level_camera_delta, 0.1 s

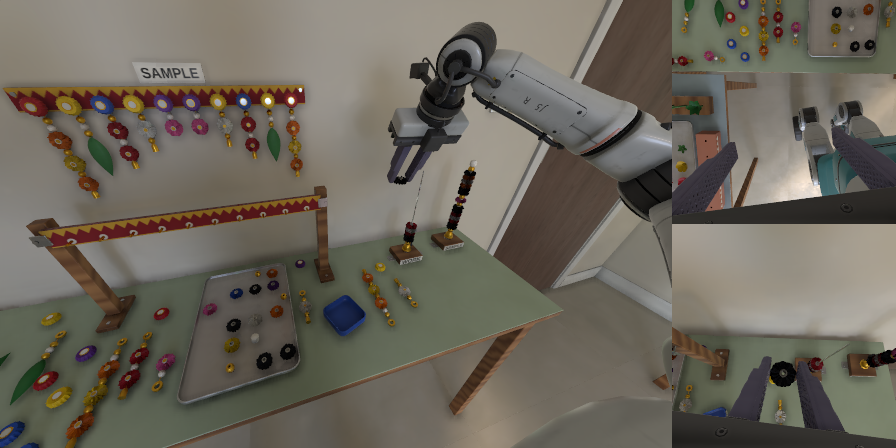R 156 200 516, -9 87 49, 98 1 18, 35. L -323 139 -32, 0 100 0, 90 0 43, 128. Head -26 33. Camera 517, 0 55 84, 100 0 0

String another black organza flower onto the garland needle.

R540484529500506499497 L500500500500500500500 E501500
